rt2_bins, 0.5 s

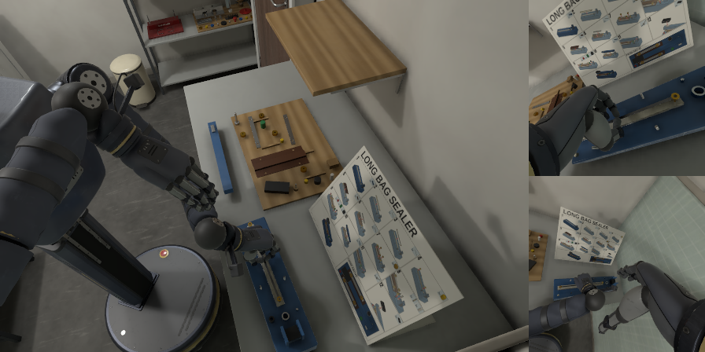R 440 29 439, 0 0 -100, 100 0 0, 96, tips 15 -12 123, 21 106 124, 4 106 125, -13 107 122, -28 104 102. L 564 60 86, 9 -10 -99, -71 -70 0, 0, tips 17 -36 107, 19 -52 108, 6 -44 68, -10 -41 61, -21 -41 55. Camera 728 -245 931, -24 55 -80, 95 30 -8

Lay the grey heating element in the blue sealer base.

0 128 128 128 128 128 128 0 128 128 128 128 128 128 128 128 128 128 128 128 128 128 128 129 128 125 128 128 128 255 128 128 128 127 128 129 128 128 128 128 128 128 128 128 128
